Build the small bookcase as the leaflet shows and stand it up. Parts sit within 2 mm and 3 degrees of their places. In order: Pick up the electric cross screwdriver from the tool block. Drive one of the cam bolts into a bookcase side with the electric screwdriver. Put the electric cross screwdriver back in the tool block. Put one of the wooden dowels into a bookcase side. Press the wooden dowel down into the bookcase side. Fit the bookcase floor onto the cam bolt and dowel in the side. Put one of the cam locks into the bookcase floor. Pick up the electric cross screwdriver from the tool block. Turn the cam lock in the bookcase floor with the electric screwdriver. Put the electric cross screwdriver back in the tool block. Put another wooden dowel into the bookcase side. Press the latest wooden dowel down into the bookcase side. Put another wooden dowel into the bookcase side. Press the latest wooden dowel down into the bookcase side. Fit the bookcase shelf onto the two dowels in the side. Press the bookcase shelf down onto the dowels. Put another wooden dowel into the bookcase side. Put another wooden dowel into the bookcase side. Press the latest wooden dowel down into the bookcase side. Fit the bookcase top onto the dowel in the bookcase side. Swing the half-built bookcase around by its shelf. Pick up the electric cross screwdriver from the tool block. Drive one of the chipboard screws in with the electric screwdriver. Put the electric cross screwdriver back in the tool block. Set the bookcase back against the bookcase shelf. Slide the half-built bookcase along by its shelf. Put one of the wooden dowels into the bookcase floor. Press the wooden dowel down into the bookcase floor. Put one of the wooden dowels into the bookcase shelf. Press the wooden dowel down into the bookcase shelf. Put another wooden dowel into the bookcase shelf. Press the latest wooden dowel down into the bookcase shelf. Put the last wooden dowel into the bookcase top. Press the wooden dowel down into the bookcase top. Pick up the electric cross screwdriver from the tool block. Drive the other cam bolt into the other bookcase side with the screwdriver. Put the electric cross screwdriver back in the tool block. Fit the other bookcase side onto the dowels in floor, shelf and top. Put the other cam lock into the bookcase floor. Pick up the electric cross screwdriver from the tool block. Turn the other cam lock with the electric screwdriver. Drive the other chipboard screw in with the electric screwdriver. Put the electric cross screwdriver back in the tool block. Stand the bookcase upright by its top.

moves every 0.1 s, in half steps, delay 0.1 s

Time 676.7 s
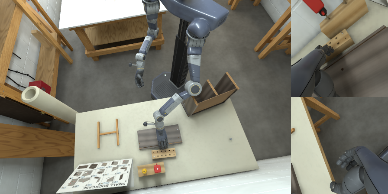C566 R475788401530529409448585510044t515518624i521577625m504576625r487577622l473579609e502750519 L507803293500600500486500599096t516536606i521370607m504370608r487370604l469375583e565725362

R549542487488518469500
R549542487490518469500
R549540487490518469500
R549540487490518469500
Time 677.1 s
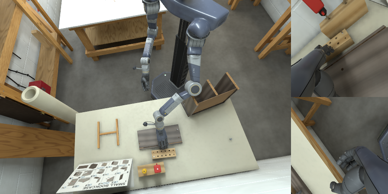C566 R485797398521515403471595508044t515518624i521577625m504576625r487577622l473579609e501750519 L507803293500600500486500599096t516536606i521370607m504369608r487370604l469375583e565725362

R549540487490518469500
R548538485488516471500
R543532488491514475500
R533526494493512481500
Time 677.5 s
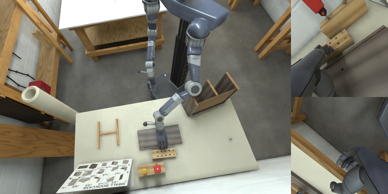C566 R495805394510503401493600502044t515518624i521577625m504576625r487577622l473579609e501751516 L507803293500600500486500599096t516536606i521370607m504369608r487370604l469375583e565725362

R518514498497506490500
hold
hold
hold
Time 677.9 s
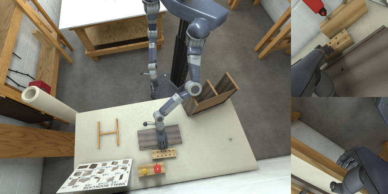C566 R498808393506500400500600500044t515518624i521577625m504576625r487577622l473579609e501751515 L507803293500600500486500599096t516536606i521370607m504369608r487370604l469375583e565725362

hold
L501498504
L499496506
hold
L499498504
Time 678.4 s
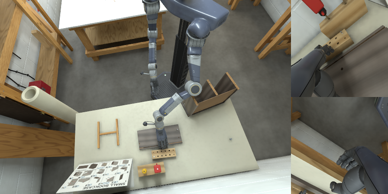C566 R498808393506500400500600500044t515518624i521577625m504576625r487577622l473579609e501751515 L507803294500600500486500599096t516536606i521370607m504369608r487370604l469375583e565725362

hold
hold
hold
Le499488490
Le499474480
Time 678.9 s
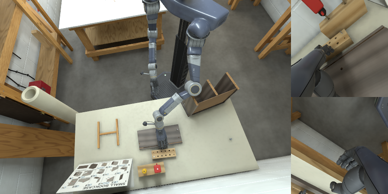C566 R498808393506500400500600500044t515518624i521577625m504576625r487577622l473579609e501751515 L507803294500600500486500599096t516536606i521370607m504369608r487370604l469375583e565724361

Le499466474
Le495464474
Le491464477
Le489464479
